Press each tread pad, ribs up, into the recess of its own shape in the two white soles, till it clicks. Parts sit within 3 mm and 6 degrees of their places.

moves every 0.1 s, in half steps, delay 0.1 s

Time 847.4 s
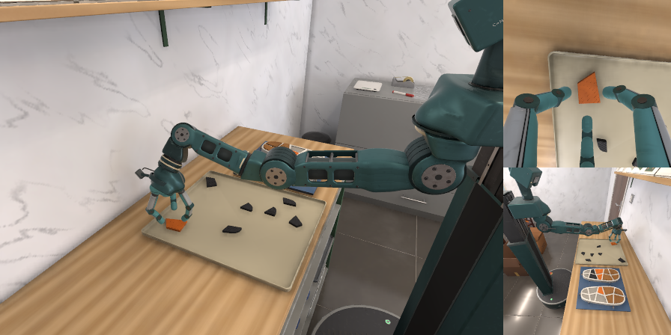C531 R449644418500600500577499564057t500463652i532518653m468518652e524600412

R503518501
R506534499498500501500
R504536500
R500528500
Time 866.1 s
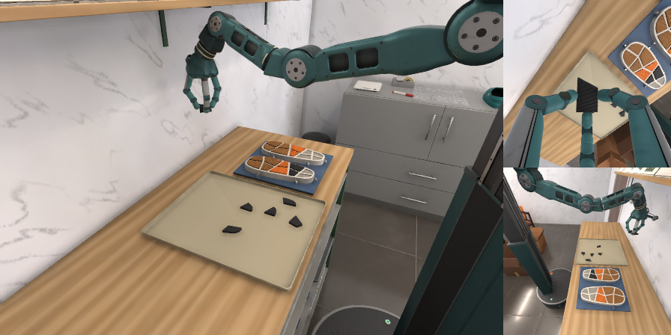C531 R469581476500600500597500476037t500474652i524514652m477513652e538542436

R540524519497486493500
R563540530494478487500
R580550537493470486500
R591558541492466488500
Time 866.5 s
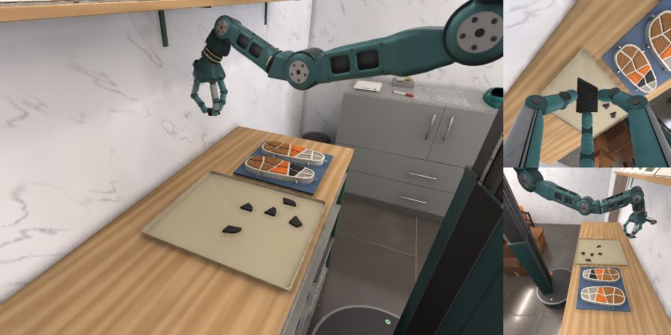C531 R477586479506600498599494486037t500474652i524514652m477513652e541544439

R596562543491464491500
R599562544492462493500i494496497m506497497
R599562544494462496500t500506498i493495497m507496497
R600562541496464500500t500507498i492494497m508496497
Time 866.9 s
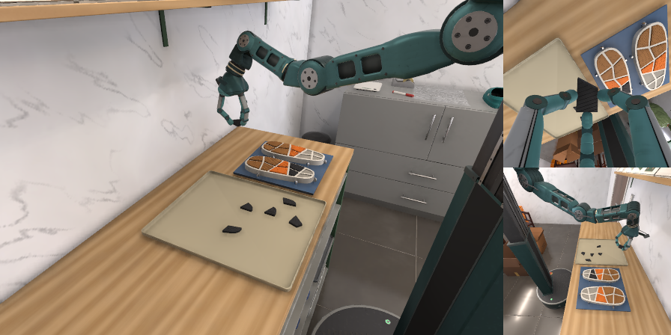C531 R497599489514599495598487514037t500474652i524514652m477513652e551551446

R600562541496466502500i491494497m509495497
R600562541497468504500i491494497
R600560541499468507500i491494497
R601562540503468510500t500505498i495496498m505497498
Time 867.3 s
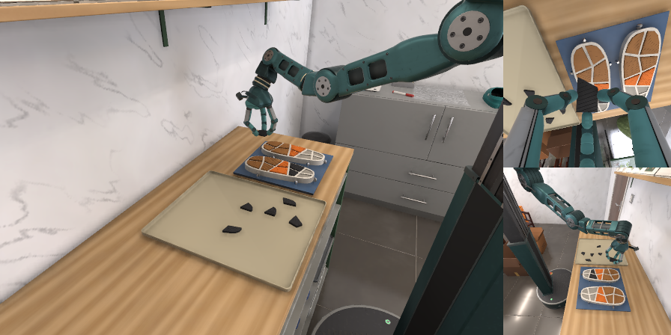C531 R519613498514599496592489539036t500474653i523513652m477513652e564557452

R600560541507470510500i494496498m506497498
R599562539510472511500i495496498m505497498
R598562537512474512500i494496498
R594558535515476513500
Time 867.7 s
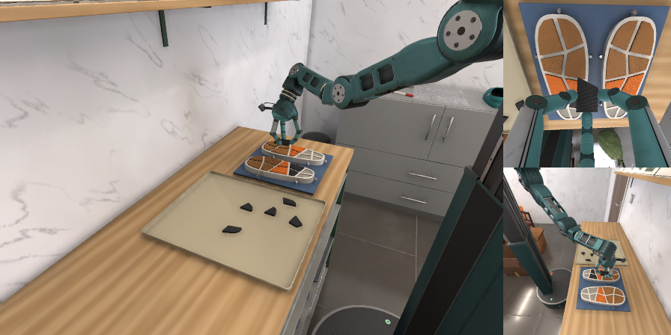C531 R541627507506600503581494558037t500474652i524514652m477513652e577564455

R584552531516478510500
R564542522515482508500
R545530516513486505500
R527516509510492502500
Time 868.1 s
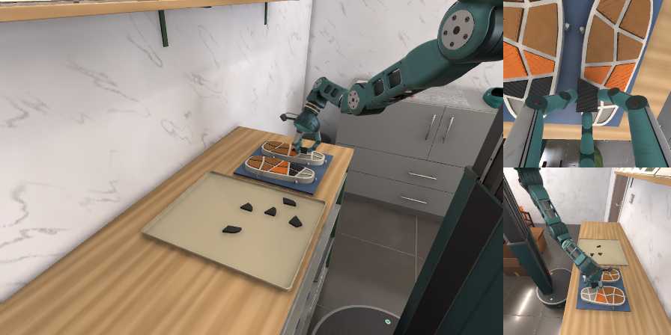C531 R558638514496599514571493570037t500474652i524514652m477513652e589569455

R512506506
hold
hold
Ri494495497
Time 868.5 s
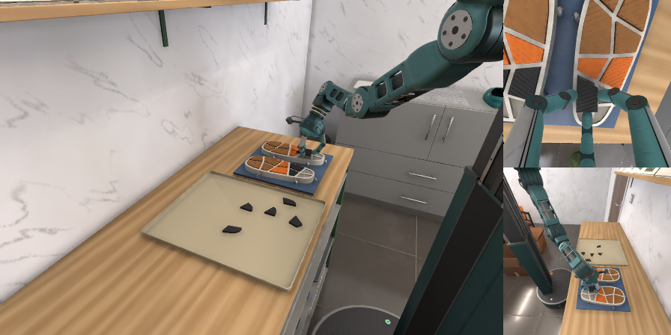C531 R562641515494598518569491572037t500474652i524514652m477513652e591570454

hold
R500502500t500504499i495496498m505498499
R500508500t500503499i497497499m503499499
R499514503501500502500i497497499
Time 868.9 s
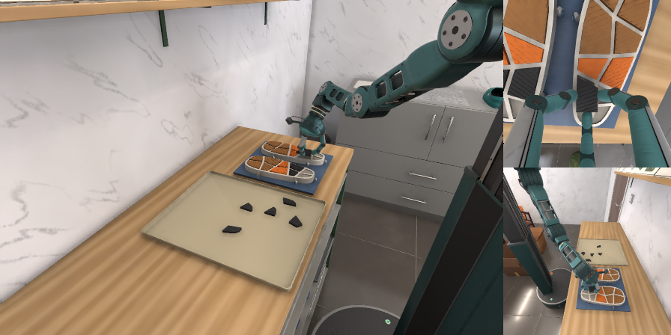C531 R562641515494598518569491572037t500474653i524514652m477514652e591570454

R499516503t500503499i497497499m503499499
R500512500t500502499i498498499m502499499
R501506497i498498499m501500499
R503502496t500501499i499498499
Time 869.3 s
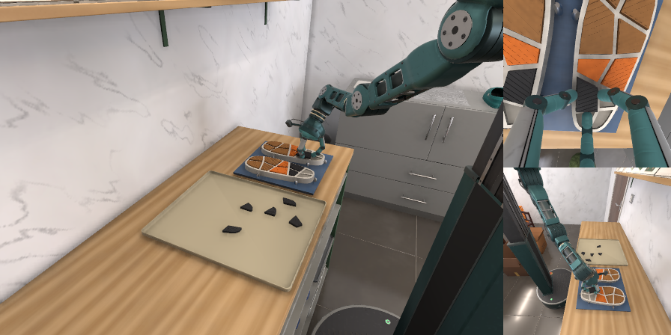C531 R562644515493598518569491572038t500473653i524514652m476514652e591569455

R503500496i499498499m501500500
Rt500501500i499499500m501500500
Rt500501500i500499500
Rt500499500m499500500
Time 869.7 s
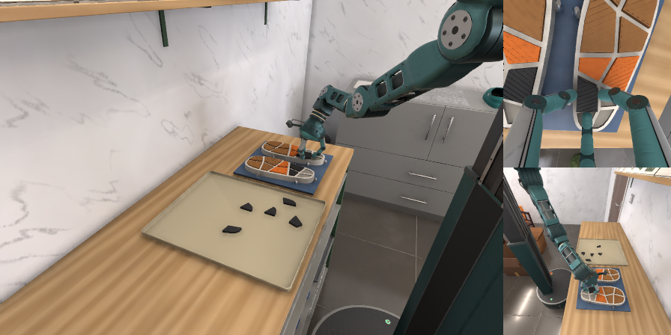C531 R562644515493598518569491572039t500473652i525514653m476514652e591570455

Ri501500500m499501500
Rt500498500i502501500m498501500
Rt500498500m498501500
Rt500497500m499500500
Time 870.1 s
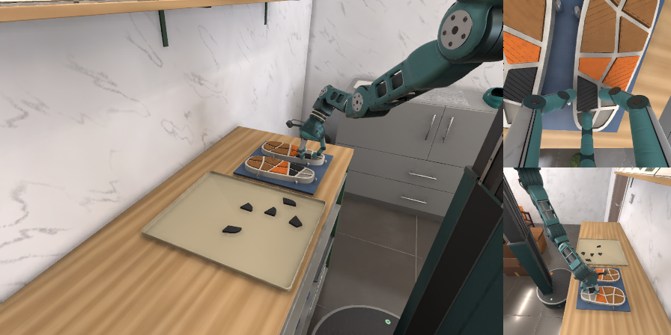C531 R562644515494598518569491572042t500471652i526515653m475515652e591570455

hold
Rm499500500
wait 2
R500488500
R501478502
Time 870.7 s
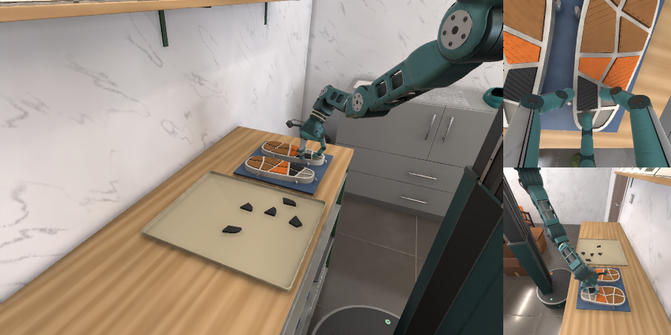C531 R562644515494598518569491572045t500469652i527515653m473515652e591570455

R504482509504500489500
R507490519510502480500
R507494523512502474500
R509498522510502475500
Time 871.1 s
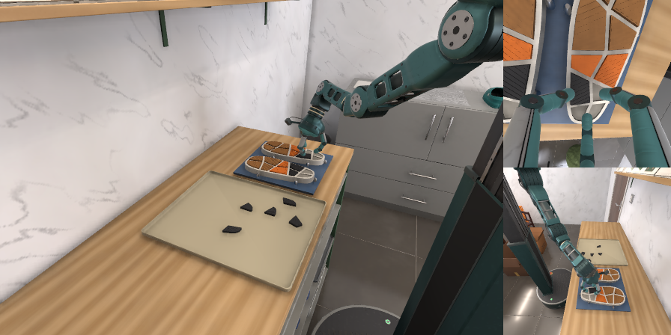C531 R564641518503597523568481571045t500469652i527515653m473515652e590570454

R505502515506502486500
R502510504
R497522499
R496530497
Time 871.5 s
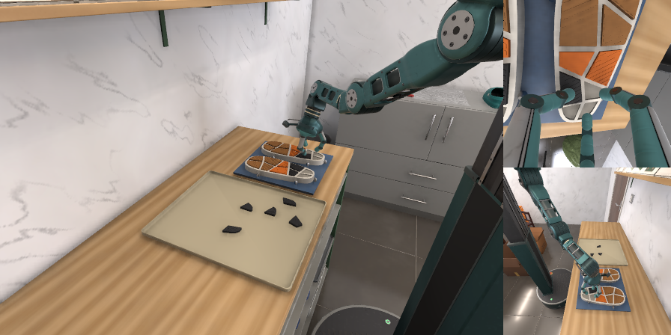C531 R565642520512596526567473569044t500470652i527515653m473515652e587567455

R497536499
R498540501501500497500t500494503
Rt500490505
R505532506t500486507
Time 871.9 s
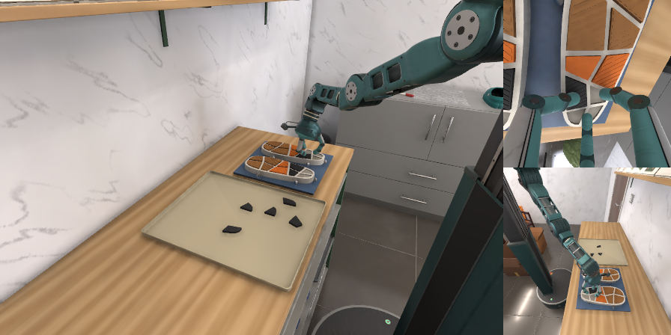C531 R563644519511596526567473570038t500479647i527515653m473515652e585563458

Rt500483509
Rt500481509
R505526506t500479510
R502508504t500477509
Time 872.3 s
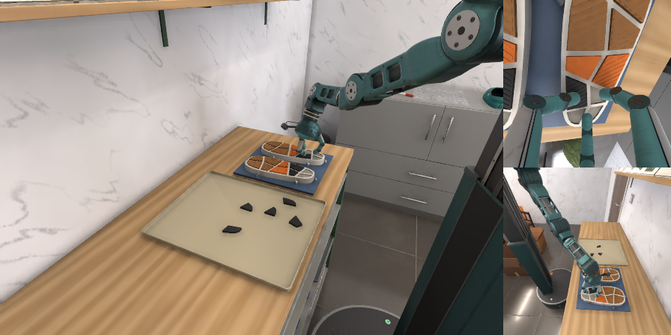C531 R563643519511596526566474570039t500478648i527515653m473515652e585562458

R497486499t500480508i499499500
R491476486497504499500t500489504m501499500
R487476473495510498500t500495501
R486472458490516503500t500506498
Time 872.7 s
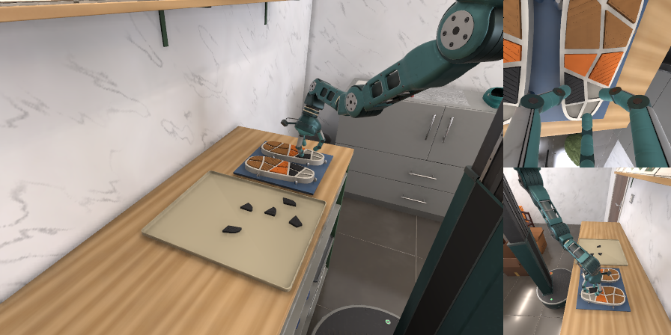C531 R563639518512596524568474569049t500462656i526515653m474515652e586569454

R482468440485522505500t500507497
R479472428484526508500t500507498
R474482419484524508500t500504498
R472488409484520508500
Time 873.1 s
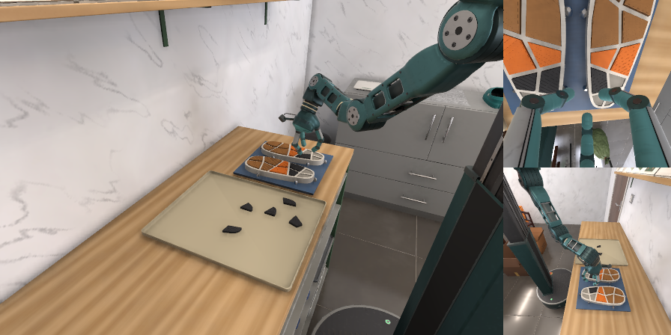C531 R558633504511599512579484559043t500469653i526515653m474515652e586577447

R468492402488518508500
R468494398491514509500
R471498394491510509500
R473500393494504510500
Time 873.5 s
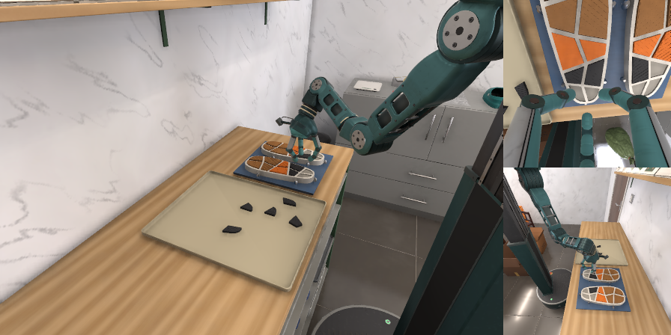C531 R551631483506600503587494550043t500470652i526515653m474515652e588588433

R472502391496498511500
R472504387498490510500
R475508383499482507500
R477514382501474506500
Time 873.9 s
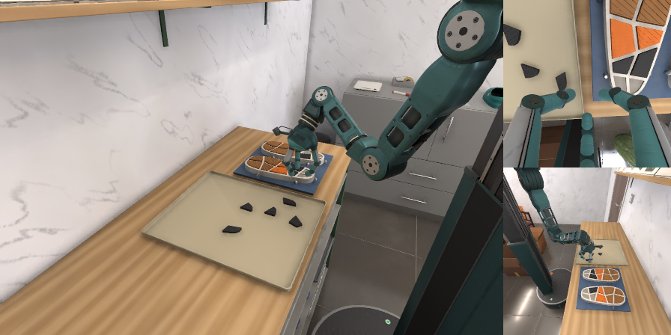C531 R545632458499600501585500553043t500470652i526515653m474515652e591597415

R479522383500468504500
R483532391498462501500
R487540404496460497500
R492540424497466495500
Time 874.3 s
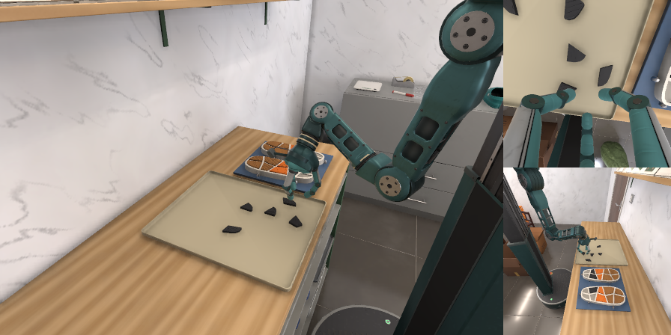C531 R541637434497600501569501573043t500470652i526515653m474515652e596601400

R495534444498474496500
R497524466499482498500
R498512486
R499504494
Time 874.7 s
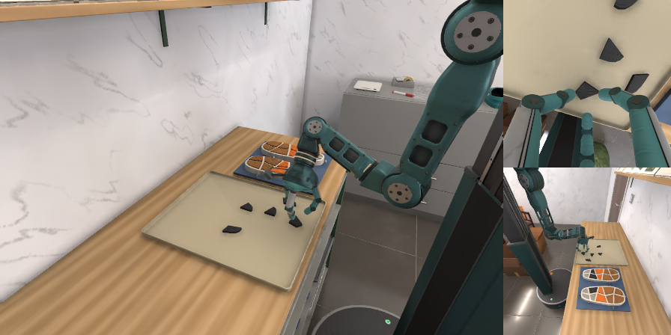C531 R540644423500600501555500584043t500470652i526515653m474515652e598601395

R501500497499498498500
R500500500
R501500502500500500500
hold
